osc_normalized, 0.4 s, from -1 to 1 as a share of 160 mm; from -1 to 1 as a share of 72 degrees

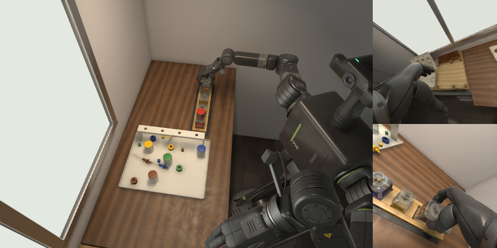R 195 -690 124, 0 0 -100, 91 -42 0, 45, tips 15 14 125, 24 74 126, 6 73 126, -11 42 56, -22 42 51. L 477 234 561, 0 0 -100, -100 0 0, 96, tips 15 12 123, 21 -106 124, 4 -106 125, -13 -107 122, -28 -104 102. Base. Camera 618 339 1154, -17 -59 -79, -96 28 0

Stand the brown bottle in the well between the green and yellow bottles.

[0.000, 0.002, -0.005, 0.000, 0.000, 0.000, 0.38, 0.000, 0.000, 0.000, 0.000, 0.000, 0.000, 0.000, 0.000, 0.000, 0.000, 0.000, 0.000, 0.000, 0.000, 0.000, 0.000, 0.000, 0.000, 0.000, 0.000, 0.000, -1.00, 0.000, 0.000, 0.000, 0.000, 0.000, 0.000, 0.000, 0.000, 0.000, 0.000, 0.000, 0.000, 0.000, 0.000, 0.000, 0.000, 0.000, 0.000]
